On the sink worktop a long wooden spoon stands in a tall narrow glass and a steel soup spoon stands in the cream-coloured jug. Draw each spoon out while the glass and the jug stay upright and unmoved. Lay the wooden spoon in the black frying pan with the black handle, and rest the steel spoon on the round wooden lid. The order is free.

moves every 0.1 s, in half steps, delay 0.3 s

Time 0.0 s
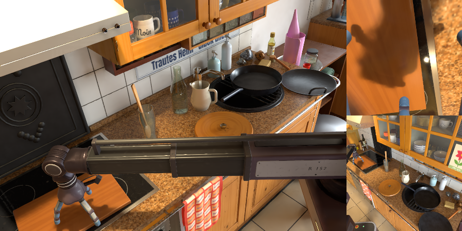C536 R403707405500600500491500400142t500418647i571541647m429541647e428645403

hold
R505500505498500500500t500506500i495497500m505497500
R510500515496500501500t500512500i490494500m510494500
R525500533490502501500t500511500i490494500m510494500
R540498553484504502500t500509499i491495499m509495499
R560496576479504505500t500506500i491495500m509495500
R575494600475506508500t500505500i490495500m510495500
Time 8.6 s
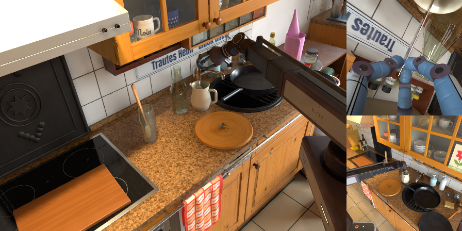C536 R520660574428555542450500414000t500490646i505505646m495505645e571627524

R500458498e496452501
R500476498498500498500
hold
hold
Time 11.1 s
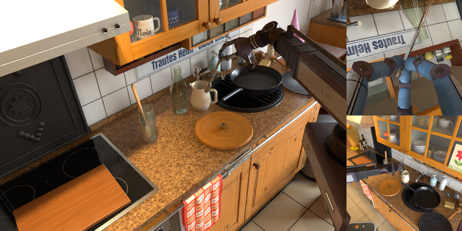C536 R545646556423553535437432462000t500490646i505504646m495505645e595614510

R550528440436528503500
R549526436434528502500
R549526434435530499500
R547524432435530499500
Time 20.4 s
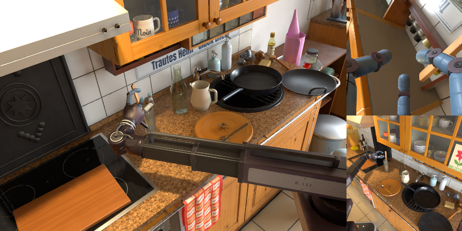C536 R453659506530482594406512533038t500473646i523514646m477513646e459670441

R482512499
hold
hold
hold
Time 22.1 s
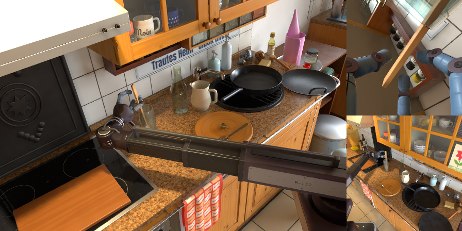C536 R444665516532493594407514533038t500473646i523514646m477513646e448670449

hold
Rt500504500i497498500m504498500
hold
R502500502t500504500i497498500
Rt500504500i496498500m504498500
Rt500504500i497498500m504498500
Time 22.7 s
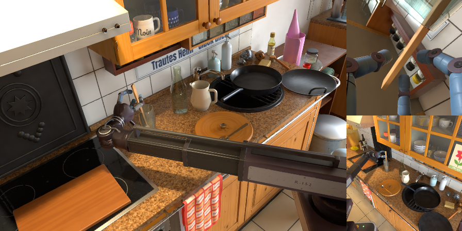C536 R444665516532493595407514533037t500473646i523514646m477513646e448670450

Rt500504500i497498500m504498500
Rt500504500i496498500m504498500
Rt500504500i496498500m504498500
Rt500504500i496498500m504498500
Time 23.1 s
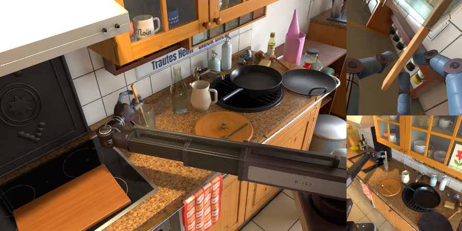C536 R445665517532493595407514533026t500479646i519511646m482510646e449670450

Rt500504500i496498500m504497500
Rt500499500i496497500m504497500
Ri496497500m504497500
Ri496497500m505496499
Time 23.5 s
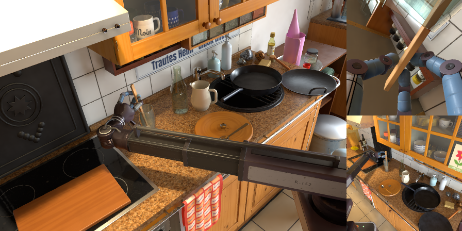C536 R445665517532493594407514533017t500483646i515509646m486508647e449670450

Ri496497500m505496499
Ri496497500m505496500
Ri495497500m505497500
Ri499499499m501499499
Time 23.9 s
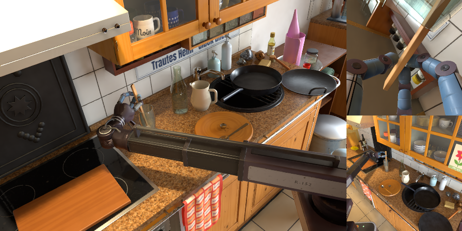C536 R445665517532493595407514533012t500482647i511506647m490506647e449670450

Rt500513494i486492490m514491489
Rt500524487i474485478m525484477
Rt500530482i468481469m532481468
hold
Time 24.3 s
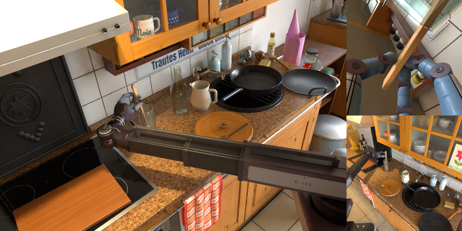C536 R445665517532493595407514533008t500481647i508504648m493505648e449670450

Rt500527483m531481470
hold
hold
hold
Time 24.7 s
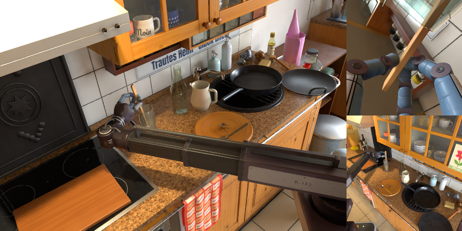C536 R445665517532493594407514533003t500484646i506504645m496504645e449670450

hold
hold
R500500502
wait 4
R500496500
R500486500e498486500
R500468500e498470500
R500452500e498456500
R500436500e498446500
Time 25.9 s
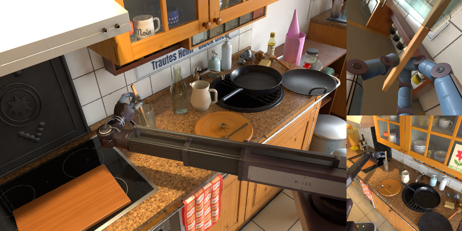C536 R445665517532493595407514533003t500484646i506504645m496504645e449670450

R500430500e500444500
R500432500e500444500
R500436500e500444500
R500438500e500444500
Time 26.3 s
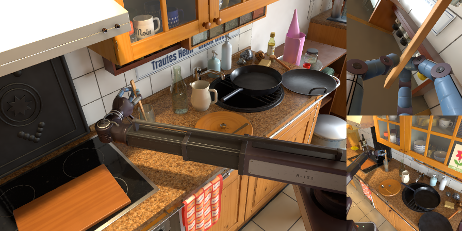C536 R445657517532492594407514533003t500484646i505504645m496504645e449663450

R500440500e500444500
R500442500e500444500
R500448500e500444500
R500462500e500456500
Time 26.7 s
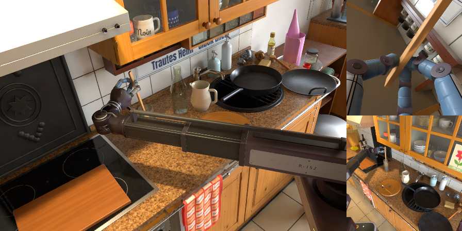C536 R445646517532491594407514533003t500484646i505504645m496504645e449653451

hold
hold
hold
R498496498502500498500
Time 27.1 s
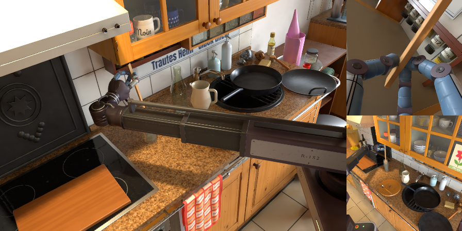C536 R445638517532493594407514533003t500484646i505504645m496504645e449643450

R495492497501498496500
R489490494503494492500
R483488492502490486500
R471488494499488480500
R459490498498488474500
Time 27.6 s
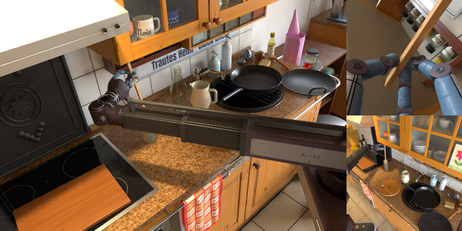C536 R444637517532492595407515533003t500484646i505504645m496504645e448642450

R446492502495488468500
R439492499497486464500
R436484491501486465500
R437474481507488467500
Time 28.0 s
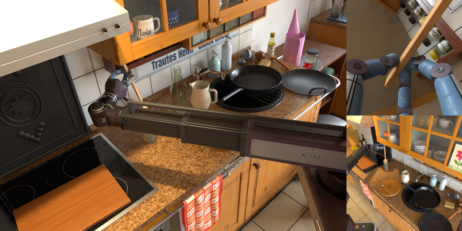C536 R440636516525489596407525527003t500484646i505504645m496504645e448642448

R446470480511492466500
R460472488509496464500
R490492512500500462500
R516514540488502459500
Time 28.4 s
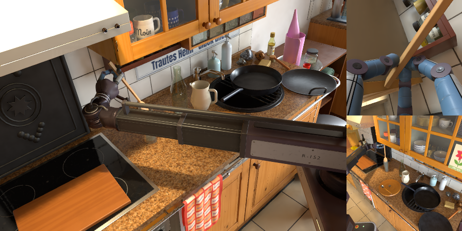C536 R429633514515485598412544520003t500484646i505504645m496504645e444642447

R549534570480504459500
R574542590476508461500
R594538599477510467500
R606530602482512474500
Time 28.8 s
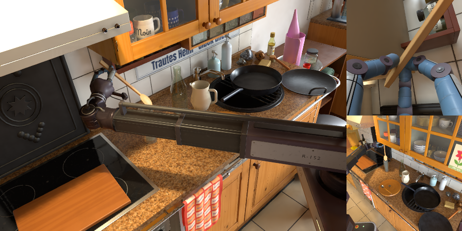C536 R425631515510481598424562519003t500484646i505504645m496504645e443642448

R616522600487514482500
R622514599492516489500
R623506597495516497500
R625502595500516500500
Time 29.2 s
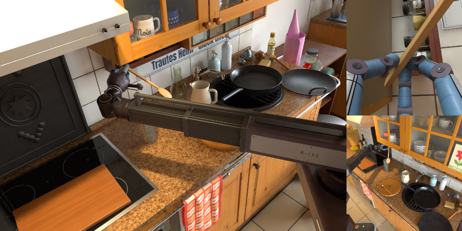C536 R439637532512492599440579514003t500484646i505504645m496504645e455642461

R625496591503516506500
R627494590505516507500
R626492588508516511500
R628492588508514513500
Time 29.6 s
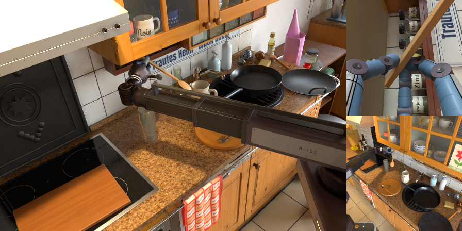C536 R461639549521495598445582516003t500484646i505504645m496504645e470642476

R630494588509514517500
R630494588509514517500
R630496586509512519500
R630500586509512521500
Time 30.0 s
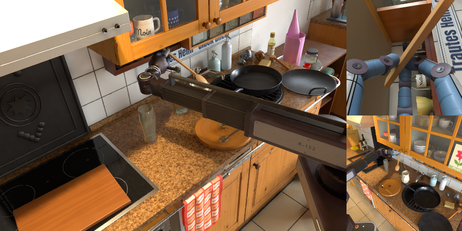C536 R483638565530493595442578524003t500484646i505504645m496504645e485642491

R632504584509510523500
R632506584508510525500
R631510582506508527500
R633514579507508531500
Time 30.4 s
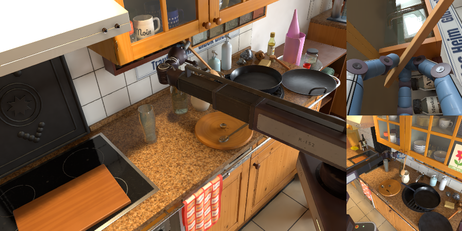C536 R506637580538492592436569533003t500484646i505504645m496504645e500642506

R635520577507508533500
R635524577505508536500
R634528575506508538500
R634532571504508542500
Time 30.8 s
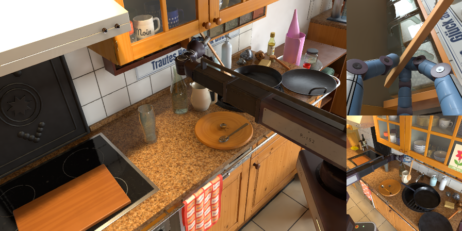C536 R529639595544495590427556539003t500484646i505504645m496504645e517642519

R635538567505508546500
R637542563505508548500
R636548559504510552500
R635554555502512556500
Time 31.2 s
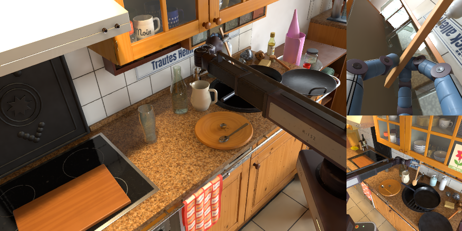C536 R553644608549502587418537545003t500484646i505504645m496504645e535642532

R635560551501514559500
R634566547499516561500
R631572539497520565500
R628578534494522568500
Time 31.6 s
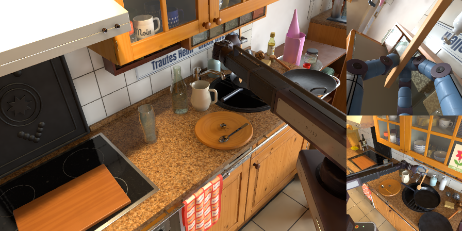C536 R577652619551516585414510550003t500484646i505504645m496504645e555642543

R621584527490524568500
R612586522488522569500
R603586515484522567500
R595584510482522567500
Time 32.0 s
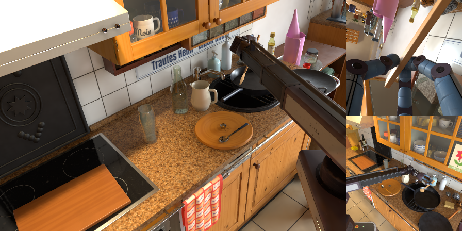C536 R600664626550536579422478559003t500484646i505504645m496504645e575642553

R582580506477518564500
R569572504476514558500
R555556502479508550500
R543542502482506541500
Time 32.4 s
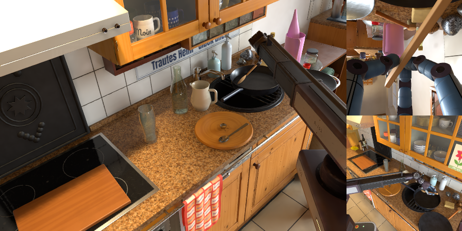C536 R619680629540561568445456571003t500484646i505504645m496504645e596642562

R530528500486502528500
R520518499491502520500
R510510499
R504504499497500505500
